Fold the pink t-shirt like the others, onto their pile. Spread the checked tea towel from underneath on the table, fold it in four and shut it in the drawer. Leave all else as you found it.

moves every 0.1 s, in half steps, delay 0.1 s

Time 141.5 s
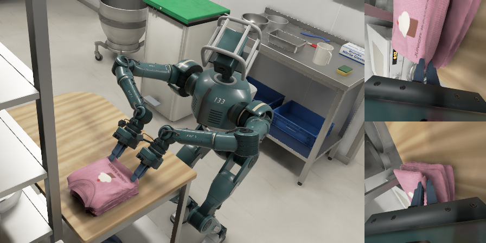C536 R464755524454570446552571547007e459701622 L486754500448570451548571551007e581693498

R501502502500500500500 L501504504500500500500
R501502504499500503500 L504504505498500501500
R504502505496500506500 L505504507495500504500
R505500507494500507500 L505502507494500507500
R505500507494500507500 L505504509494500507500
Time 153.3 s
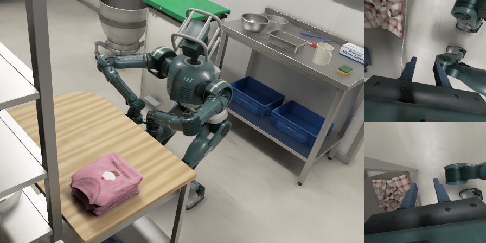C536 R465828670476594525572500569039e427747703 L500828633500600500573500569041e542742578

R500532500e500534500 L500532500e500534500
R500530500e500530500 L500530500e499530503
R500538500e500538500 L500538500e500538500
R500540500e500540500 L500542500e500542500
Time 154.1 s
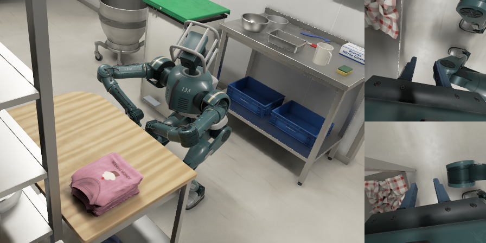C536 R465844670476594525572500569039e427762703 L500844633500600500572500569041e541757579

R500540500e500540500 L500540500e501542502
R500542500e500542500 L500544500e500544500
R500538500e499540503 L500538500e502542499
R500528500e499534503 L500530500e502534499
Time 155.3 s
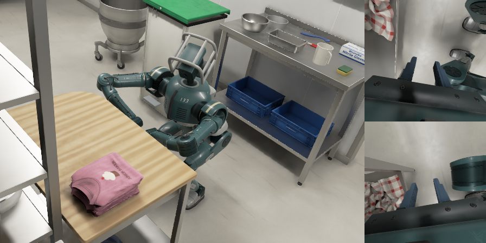C536 R464856670475594525572500569039e427774703 L500856632500600500572500569041e542769578

R472526476509500507500 L473526474503504503500
R463532471510500509497 L466532468504504505500
R458534469511502511500 L463536465504506505500
R458536469511500511500 L463538465504506505500
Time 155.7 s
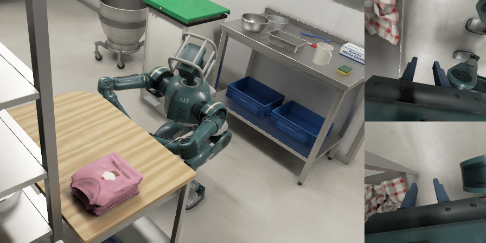C536 R457862664470590532572500569036e430777697 L493862626497600503575500566038e543774578

R459536471510500509500 L464538467504506505500
R459538471507500508500 L463538465504506505497
R459536471504500505500 L463538465504506505500
R460538472503500503500 L464538467502504506500e490524508
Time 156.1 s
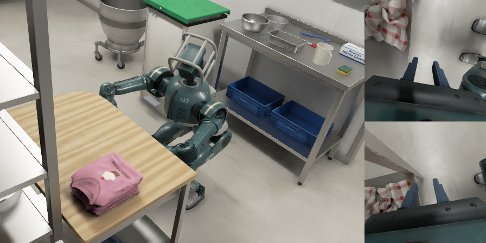C536 R448870658465586538573499569036e433782691 L486870619495600506578500563035e543780578

R458540473501500504500 L462538467502504506500e490520508
R458540473501498504500 L464540467501506504500
R458540473 L463544465501506504500
R506496504500500500500 L500502500500500500500
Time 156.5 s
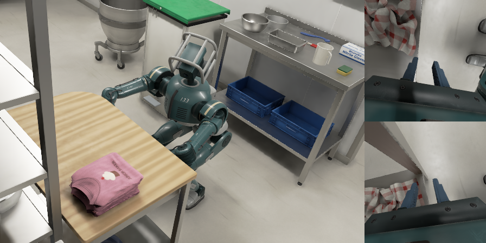C536 R440878652463584539572500569036e436788687 L481875615493599507579501561035e542783579

hold
hold
hold
hold
L503502501
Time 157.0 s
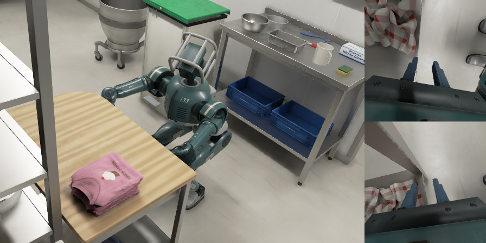C536 R443875654463585538572500569036e435786689 L481875615493599507579501561035e542783579

L507502506
L511502511
L513500512
hold
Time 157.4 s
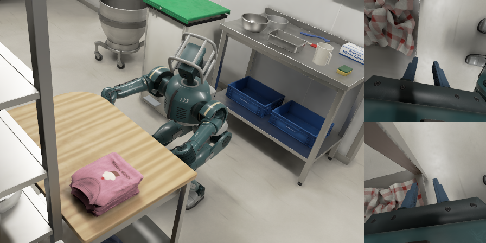C536 R442876654463585539572500569036e435786689 L483875616493599507579501561035e542783578

hold
hold
hold
R506504504 L507506506
R511506507 L514512514500502500500
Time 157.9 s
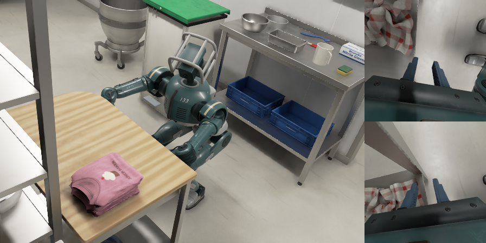C536 R443876654463585539572500569036e435786689 L483875617493599507579501561035e543783578

R512508508503500501500 L517516517
R511506507 L515514516
L510508509
hold
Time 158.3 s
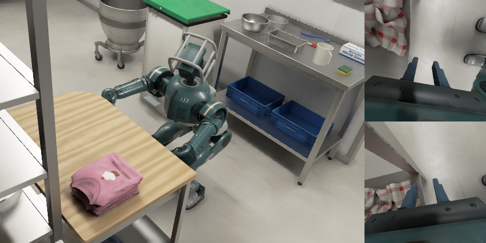C536 R445877655463584540572500569036e436787688 L486878620493599507580501560035e543784579

hold
hold
Le511512496
Le526542495
L498500501501502502500e535566497
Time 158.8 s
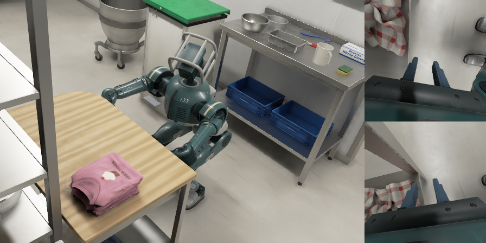C536 R445877655463584539572500569036e436787688 L487878620493599507580501560035e545788578

Le540570500
Le539572507
Le535572513
Le532570518
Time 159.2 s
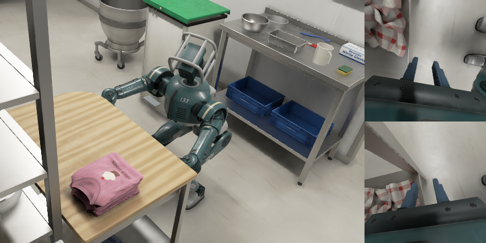C536 R445877655463584539572500569036e436787688 L486878620492599508580501560035e553803579

Le530568523
Le528566530
Le526566535
Le521564539
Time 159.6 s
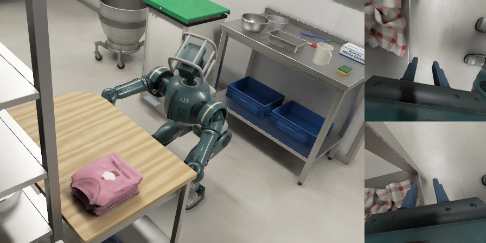C536 R445877655463584539572500569036e436787688 L487878620493599508580501560035e559817585

Le519564544
L497500499e516560549
Le513558553
L498500501498500501500e511556558
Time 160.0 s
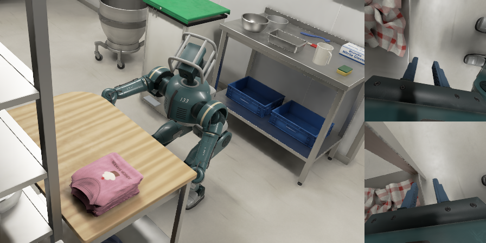C536 R445877655463584539572500569036e436787688 L486878620493599508580501560035e563830595

L500500500e508546555
L500500500e504526535
Le500508513
hold
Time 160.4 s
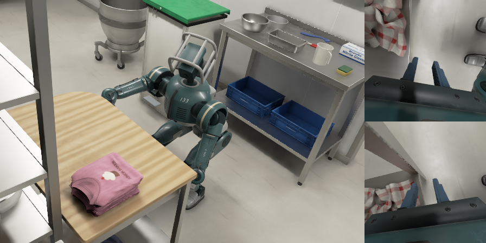C536 R445877655463584539572500569036e436787688 L487878620493599508580501560035e564836602

hold
Re498512507
Re495534521
Re496554534
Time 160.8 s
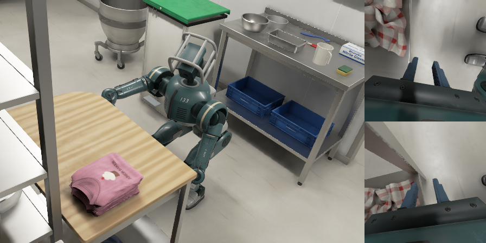C536 R445877655463584539572500569036e435790690 L486878620493599507580502560035e564836602

Re499560537
Re504562535
Re509560531
Re514560531
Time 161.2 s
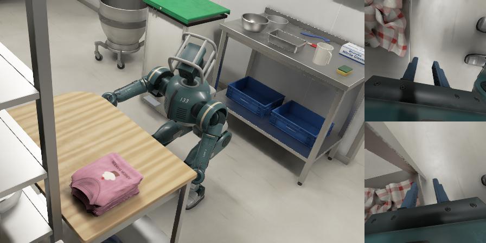C536 R445877655463584540572499569036e436803697 L486878620493599507580502560035e564836602

Re518560530
R499502503e521558528
Re526554522
Re529552521
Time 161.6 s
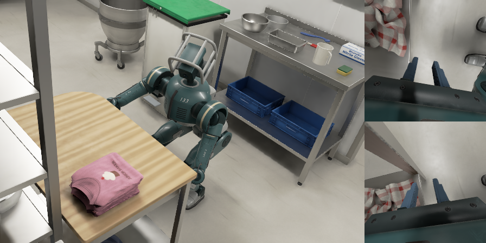C536 R445877656463584539572499569036e440815703 L486878620493599507580502560035e564836602

R500500500e524538512
Re510518505
hold
hold
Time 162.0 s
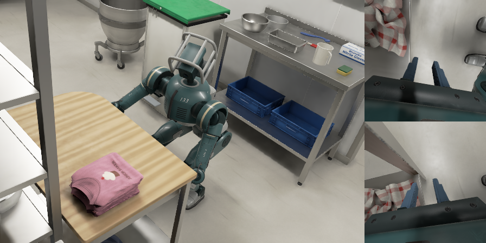C536 R445877655463584539572499569036e443820705 L487878620493599507580501560035e564836602

hold
R495506498 L494506496
R492512495e497490493 L488512490500502500500
R486520490e495484487 L481518484
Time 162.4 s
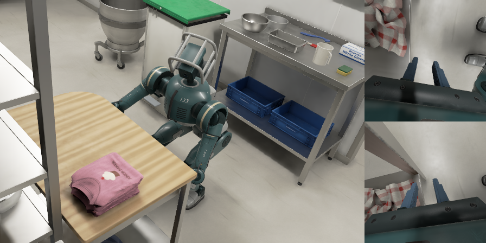C536 R444878655463584539572499569036e443820704 L486879619493599507580502560035e563836602

R481524488e499490485 L477522479501502502500
R480528486e504500488 L474524476501504502500
R482526487e506502487 L476524475501504502500
R483522489 L480520480501502502500
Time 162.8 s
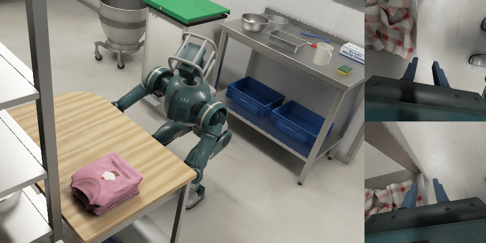C536 R441883653463584540572499569036e443818701 L481884615492599508582502558035e560835602

R486516492 L484514487
L491506493
hold
L500500500
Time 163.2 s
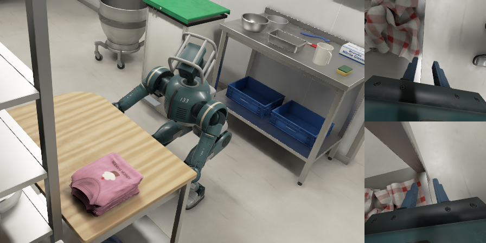C536 R439886651463584539572499569036e444819700 L478886612492599509582502557035e558834603

hold
R498500501 L500502500500502500500
R495502498501500502500 L497502497500504500500
R489506493 L491506493500508500500
R481510488503500503500 L485510489498512501500
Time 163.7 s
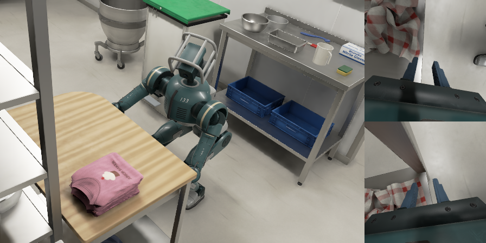C536 R438886651462584540572500569036e444819700 L478886612492599509583502556035e557834602

R476514488 L481514488498514501500
R474516488503500501500 L481518488498514501500
R475520490501500502500 L482520487497514499500
R478524493501500502500 L484522487496514501500
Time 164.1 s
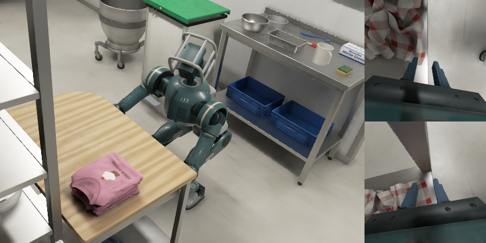C536 R433889649461582542573499569036e446818696 L474890609493599508588503547035e553832603

R482526496 L485522489498512501500
R486522497 L491520493498510501500
R490516497 L492512496
R496508500 L497506497
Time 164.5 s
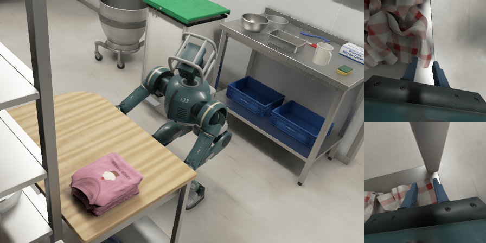C536 R429894648461582542573499569036e448819694 L471894608493599507592503539035e550831603

L499502498
hold
hold
R500504500 L500504500
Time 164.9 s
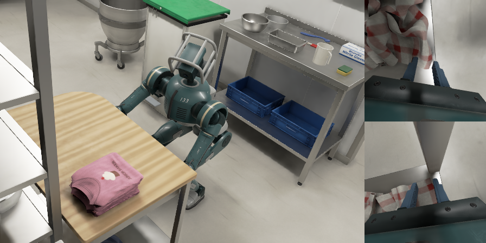C536 R429895648461582542572500569036e448819694 L471895607493599507592504539035e550831604

R500506500 L501506502
R503510501 L501510502
R503512501 L503512501
R500514500 L503514501
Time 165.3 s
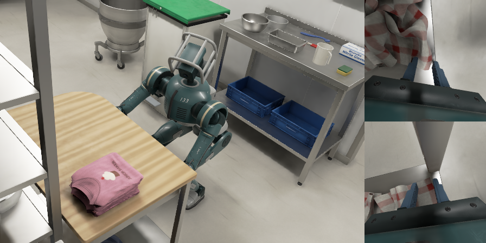C536 R429897648461582542573500569036e449820694 L471897608493599507592504539035e550832604

R500514500 L501514502
R500516500 L500512500
R503520501 L500514500
R503524501 L500518500
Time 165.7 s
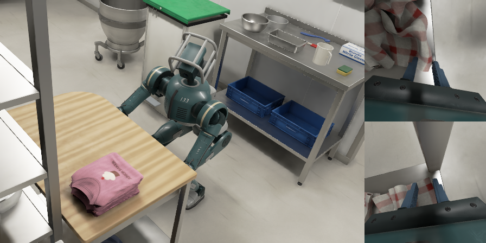C536 R429897648460582542573501569036e450820693 L471898608493599507592504539036e550832605

R503526503
R503526503 L500520500501502502500
hold
hold
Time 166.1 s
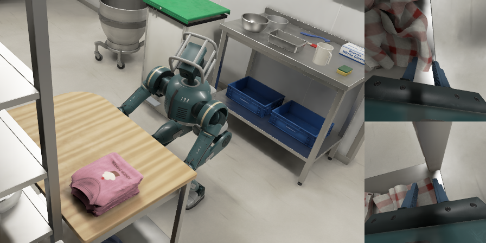C536 R429897648459581542573501569036e451821692 L471898608493599507592503539036e549832605

R503524503 L502518499
R503522503 L500516500
R503518503 L500514500
R503514503 L500510500
R503510503
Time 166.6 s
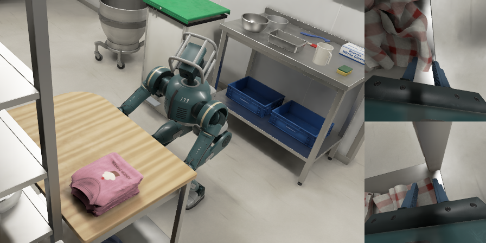C536 R429897648459581542573501569036e450821693 L471898608493599507592503539036e550832605

R503508501 L500508500
hold
hold
R501508502499500498495 L500508500500500500496
R500508500499500498490 L499508498500500500491
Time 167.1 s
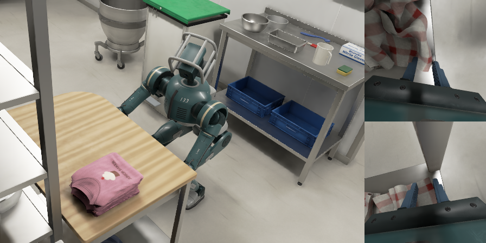C536 R429897648460582542573501569035e450821693 L471898608493599507592503539035e550832605

L497508499
R501508502501500497496 L499508498501500502495
R500508500 L497508499
R500508500501500497495 L500508500500500500496
